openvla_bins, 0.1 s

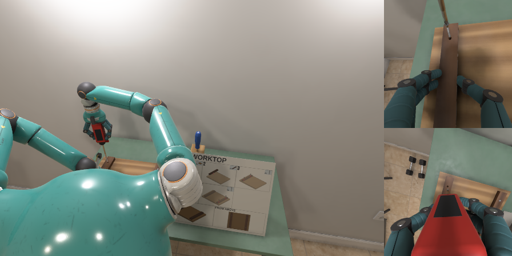R -419 38 1052, -3 78 62, 98 -9 15, 35, tips 0 -26 145, 12 26 146, -12 27 146. L -437 226 1091, -15 34 93, 96 27 5, 28, tips 0 23 145, 12 -20 147, -12 -24 146. Base. Camera 886, 3 -80 -60

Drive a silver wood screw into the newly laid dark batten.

128 129 130 128 128 128 41 128 128 128 128 128 128 128 128 128 128 128 128 128 128 128 27 128 128 128 128 128 128 128 128 128 128 128 128
